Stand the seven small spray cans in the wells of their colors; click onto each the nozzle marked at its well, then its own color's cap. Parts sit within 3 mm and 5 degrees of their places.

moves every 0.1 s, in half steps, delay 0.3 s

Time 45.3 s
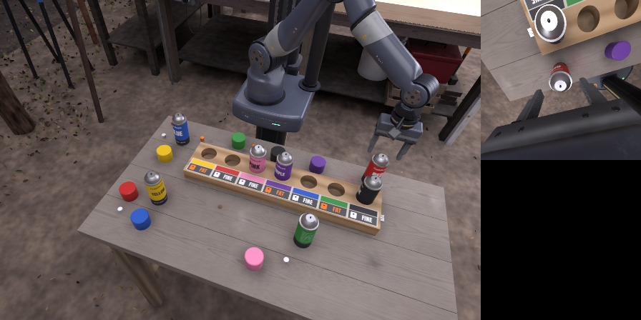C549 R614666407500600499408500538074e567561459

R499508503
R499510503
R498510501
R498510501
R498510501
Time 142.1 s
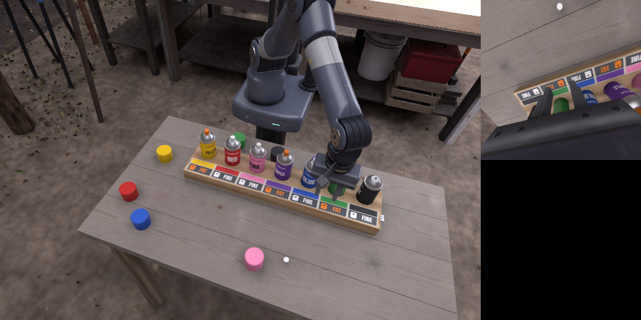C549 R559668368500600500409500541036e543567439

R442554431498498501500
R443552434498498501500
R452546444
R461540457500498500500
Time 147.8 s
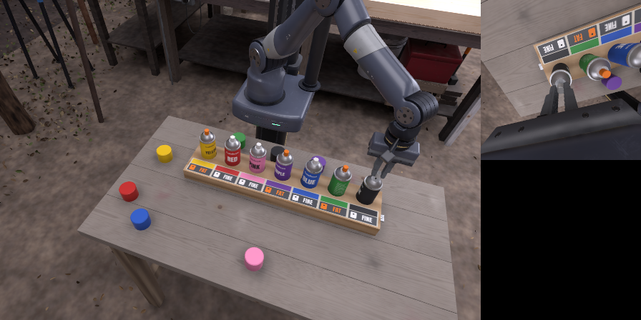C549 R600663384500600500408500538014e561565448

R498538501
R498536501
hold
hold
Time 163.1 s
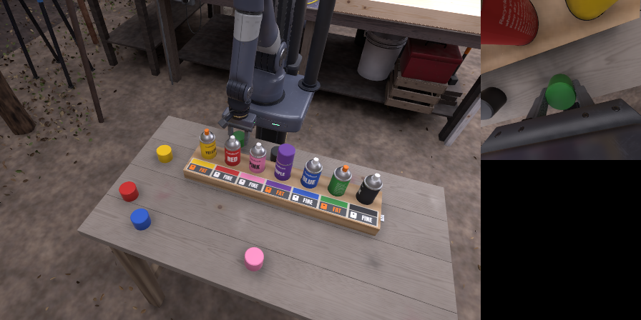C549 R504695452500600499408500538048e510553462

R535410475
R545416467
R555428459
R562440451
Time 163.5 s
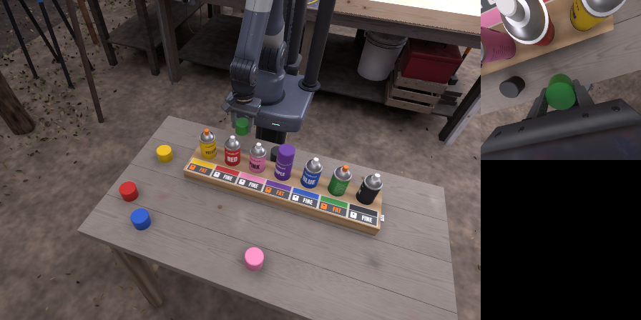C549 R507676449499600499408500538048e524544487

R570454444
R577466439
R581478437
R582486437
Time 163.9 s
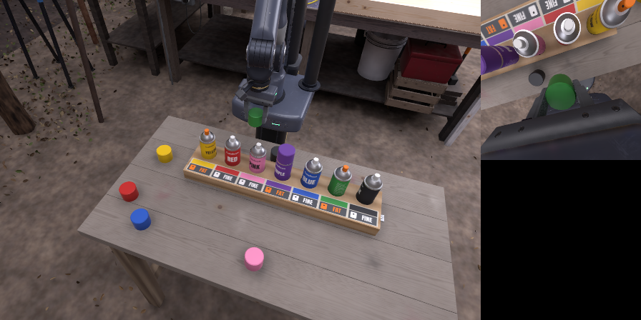C549 R518660441499600499408500538048e529543500

R582494437
R582500437
R584502436
R584504436
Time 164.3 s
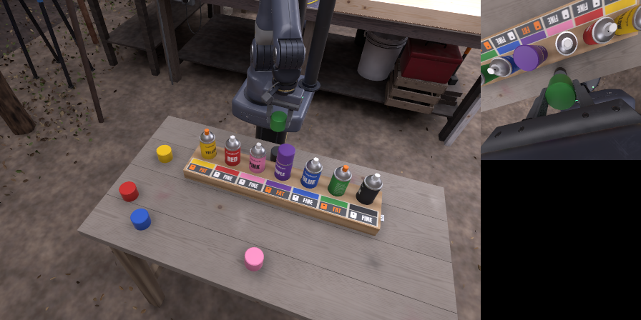C549 R535654427499600500408500538048e530543493

R582504437
R582504437
R582502437
R579502438
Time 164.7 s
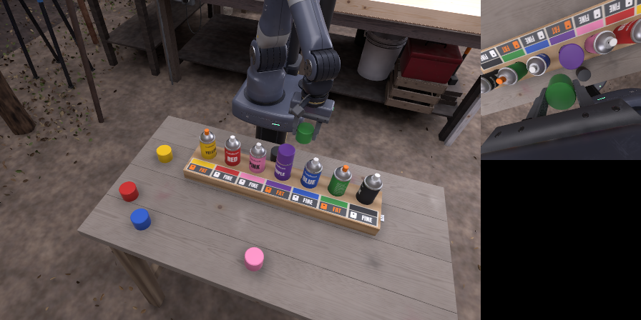C549 R553653413500600500408500538048e535545478

R567504447
R555508459
R533514476
R517516489
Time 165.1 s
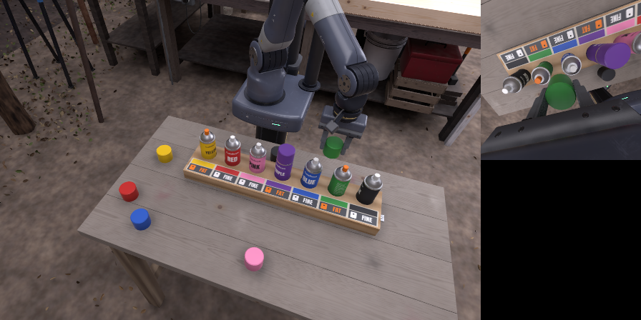C549 R571654399500600500408500538048e544551465

R505510496
hold
hold
hold
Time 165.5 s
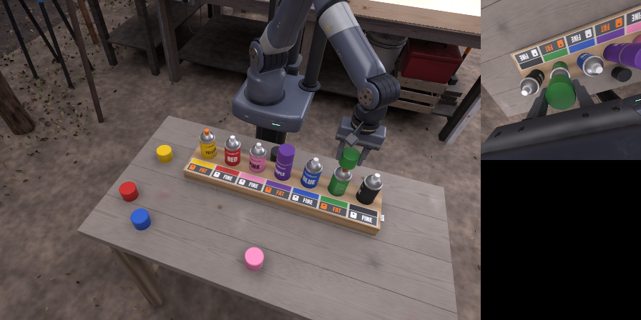C549 R580657392500600500408500538048e549555458

hold
hold
R497498503
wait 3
R498514501
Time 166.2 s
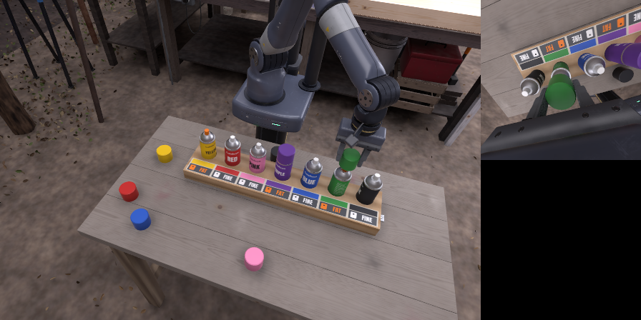C549 R580657392500600500408500538048e549555458

R499528503
R499536503
R499538503
R498532501
R498526501500500500490
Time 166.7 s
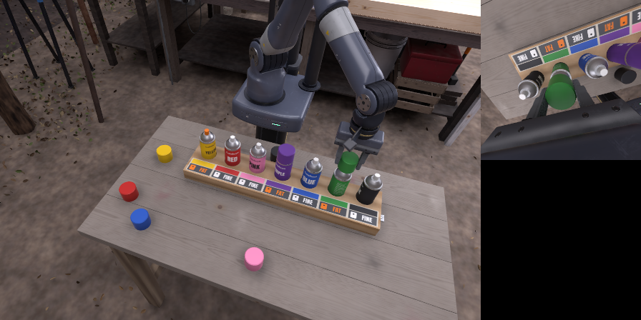C549 R580661392500600500408500538049e550556456

R498530501
R499534503
R499530503
hold
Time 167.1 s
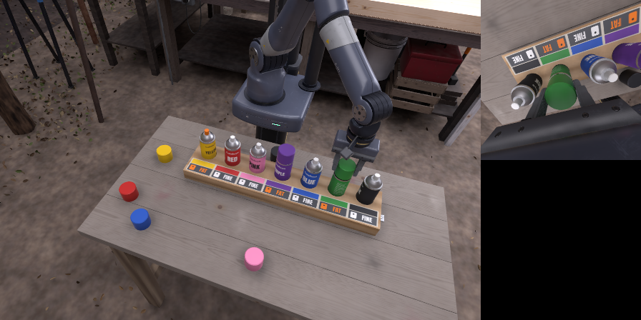C549 R580668392500600500408500538050e551558453

hold
R499514503
R499502503500500500519
R499498503
hold
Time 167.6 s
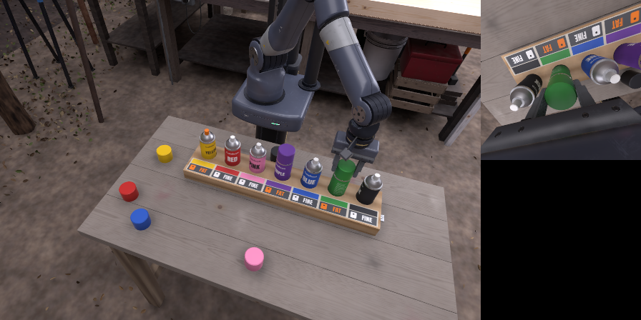C549 R580669392500600499408500538051e552559452

hold
R498492501500500500504
R498472501
R496448501
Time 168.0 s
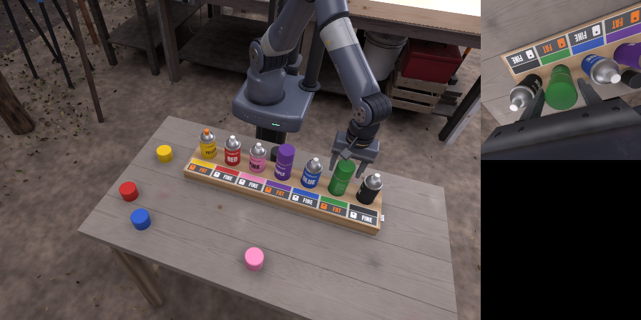C549 R580669392500600499408500538070e552559453

R486426493
R472416479
R448446461
R427486443
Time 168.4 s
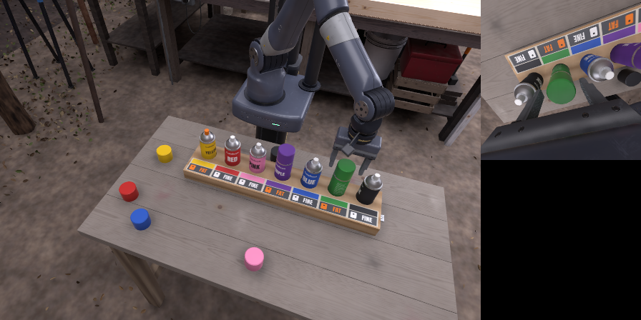C549 R580663392500600499408500538074e550557455

R421518437
R422534439
R422542439500500500500
R422546441
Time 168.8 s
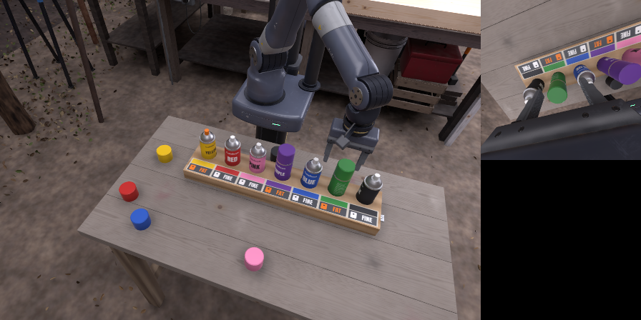C549 R569652384500600499408500538074e545556455

R425546442
R427544441
R425544442
R425546442
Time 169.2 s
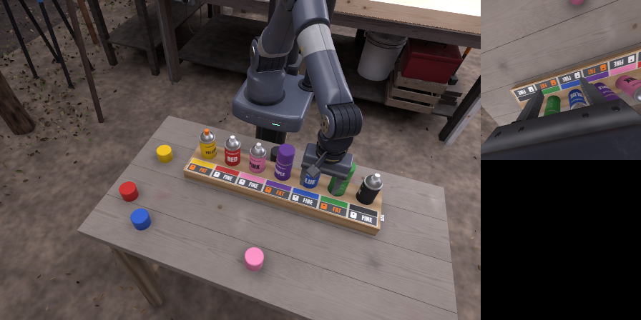C549 R552661370500600500408500538074e539563443

R425546442
R425546442
R426544444
R425544442
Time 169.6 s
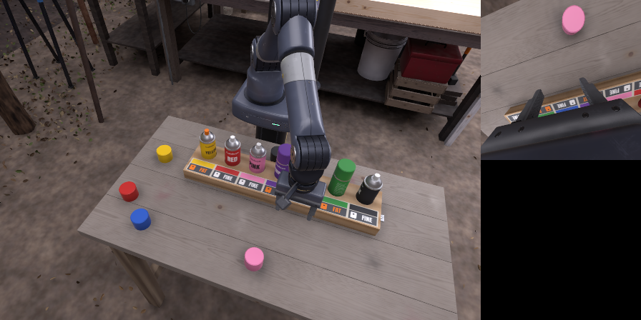C549 R536671357500600500408500538074e533573431

R438538452
R450536462
R470530478
R486524491
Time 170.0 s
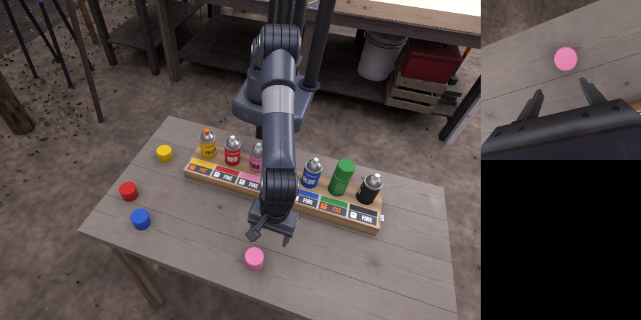C549 R519681344500600500408500538074e525588420

R495510498
R498502501
hold
hold
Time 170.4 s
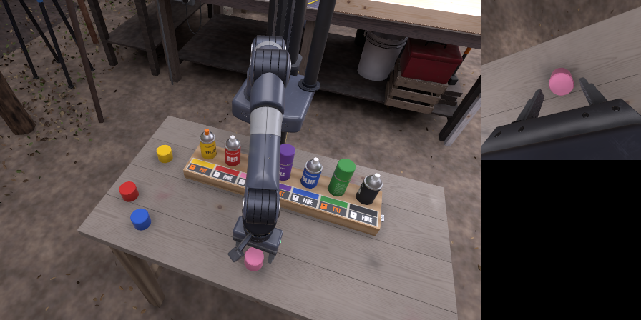C549 R512688337500600500408500538074e521599415

hold
hold
R501496504
hold
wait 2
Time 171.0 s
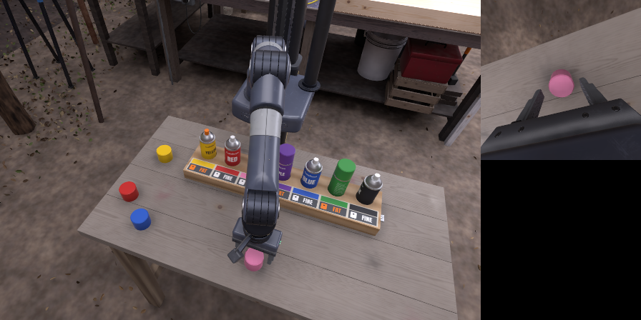C549 R512689337500600500408500538074e521599415

R498500501
R498506501
R499508503
R499508503
R499510503
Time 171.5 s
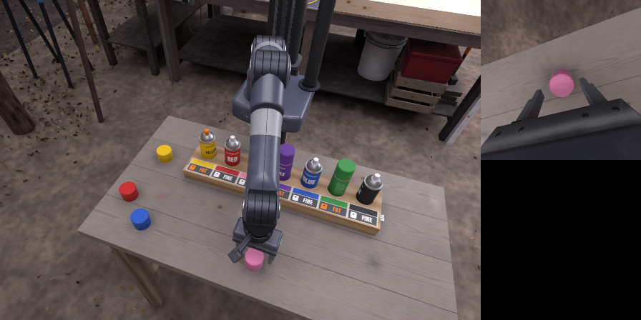C549 R512689337500600500408500538074e521599415

R499510503
R499510503
R499510503
R499510503
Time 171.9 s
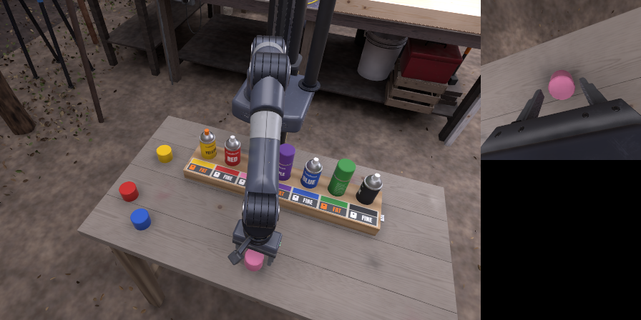C549 R512691337500600500408500538074e521600415

R501508502
R501508502
R499508503
R499510503
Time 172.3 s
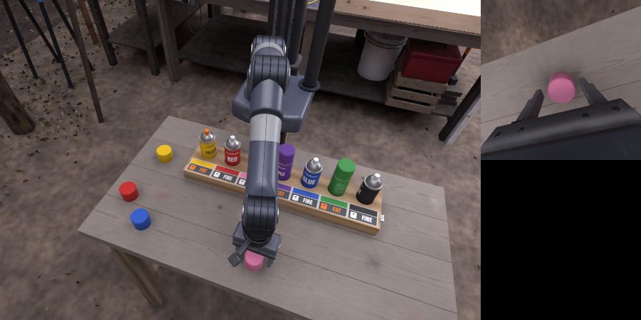C549 R512694337500600500408500538074e521601414

R499510503
R499510503500500500471
R499506503
R499504503
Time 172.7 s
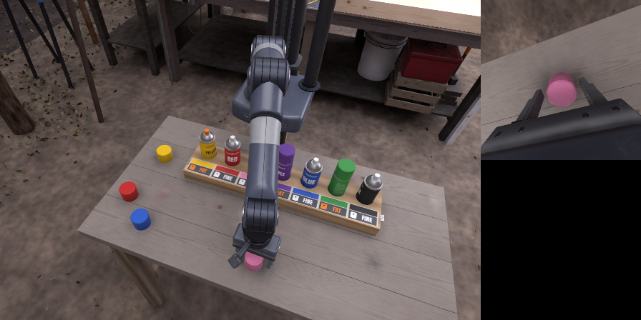C549 R512696337500600500408500538074e521603414

hold
hold
hold
hold
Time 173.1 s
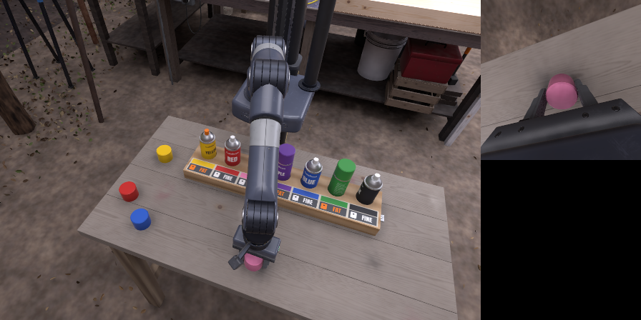C549 R512698337500600500408500538052e521604413

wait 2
R500480506
R500462515
R502448538
R503444561
